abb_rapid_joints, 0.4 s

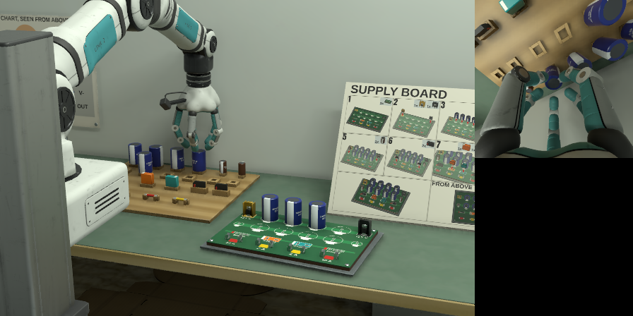R joints -2 64 50 3 62 -5, 795 44 90, 6 5 -100, 99 10 6, 40, tips 0 -28 146, 27 -9 147, 17 23 147, -16 23 147, -27 -8 146. Torso joints 702. Base. Camera -863 -683 607, 89 34 -30, 35 -94 -1
MoveAbsJ [-2.3,63.6,50.4,3.4,62.4,-4.8], vmax, fine, tool0;
g_MoveTo 40.5;
Set_thumb [0.0,-28.2,146.3];
Set_index [27.0,-8.9,146.9];
Set_middle [16.5,22.9,146.6];
Set_ring [-16.5,23.0,146.6];
Set_little [-26.6,-8.4,146.4];
Set_torso [702.0];
Set_base [0.0,0.0,0.0];

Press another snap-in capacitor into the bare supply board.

MoveAbsJ [-2.3,65.1,50.4,3.8,60.9,-3.6], vmax, fine, tool0;
g_MoveTo 40.1;
Set_thumb [0.0,-28.0,145.7];
Set_index [26.4,-8.5,146.1];
Set_middle [16.1,23.2,146.0];
Set_ring [-17.0,23.2,146.5];
Set_little [-26.6,-8.9,145.9];
